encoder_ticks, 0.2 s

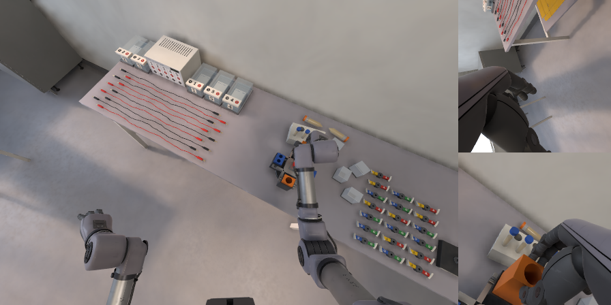R joints 7 6 97 -14 -71 32, 517 -357 188, 2 0 -100, 86 -51 1, 34, tips 15 22 124, 23 71 125, 5 71 125, -12 42 56, -28 40 51. L joints -40 15 137 -35 -85 0, 189 449 262, -34 69 -63, -94 -21 27, 96, tips 15 12 123, 26 -105 124, 5 -106 125, -16 -106 122, -40 -102 103. Torso joints 649. Base. Camera 216 -2 916, 36 -1 -93, -3 -100 0
2132,2113,3146,1894,1237,2416,34,15,22,124,23,71,125,5,71,125,-12,42,56,-28,40,51,1592,2218,3607,1648,1081,2050,96,15,12,123,26,-105,124,5,-106,125,-16,-106,122,-40,-102,103,649,0,0,2048

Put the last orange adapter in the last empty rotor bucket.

2124,2107,3095,1882,1295,2432,19,16,39,120,22,60,123,5,63,122,-11,41,57,-27,40,51,1591,2218,3607,1648,1081,2050,96,15,12,123,26,-105,124,5,-106,125,-16,-106,122,-40,-102,103,649,0,0,2048
